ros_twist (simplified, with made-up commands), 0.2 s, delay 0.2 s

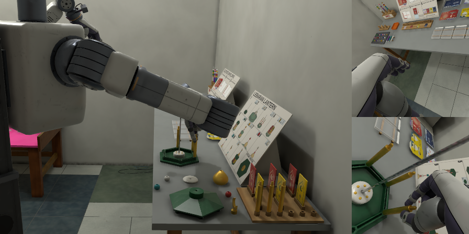R 618 -144 94, 11 -19 -98, 94 34 3, 2, tips 16 34 124, 16 56 125, 7 45 62, -10 42 56, -22 41 51. L 503 368 404, 0 0 -100, -100 0 0, 96, tips 15 12 123, 21 -106 124, 4 -106 125, -13 -107 122, -28 -104 102. Base. Camera -420 -868 528, 75 60 -27, 63 -77 4

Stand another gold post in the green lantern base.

right_twist: {linear: {x: 0.000, y: 0.000, z: 0.000}, angular: {x: 0.00, y: 0.00, z: 0.00}}
right_gripper: {position: 0.005}
right_thumb: {thumb_x: 0.000, thumb_y: -0.031, thumb_z: 0.003}
right_index: {index_x: -0.005, index_y: 0.033, index_z: 0.004}
right_middle: {middle_x: 0.000, middle_y: 0.000, middle_z: 0.000}
right_ring: {ring_x: 0.000, ring_y: 0.000, ring_z: 0.000}
right_little: {little_x: 0.000, little_y: 0.000, little_z: 0.000}
left_twist: {linear: {x: 0.000, y: 0.000, z: 0.000}, angular: {x: 0.00, y: 0.00, z: 0.00}}
left_gripper: {position: 0.096}
left_thumb: {thumb_x: 0.000, thumb_y: 0.000, thumb_z: 0.000}
left_index: {index_x: 0.000, index_y: 0.000, index_z: 0.000}
left_middle: {middle_x: 0.000, middle_y: 0.000, middle_z: 0.000}
left_ring: {ring_x: 0.000, ring_y: 0.000, ring_z: 0.000}
left_little: {little_x: 0.000, little_y: 0.000, little_z: 0.000}
cmd_vel: {linear: {x: 0.000, y: 0.000}, angular: {z: 0.00}}
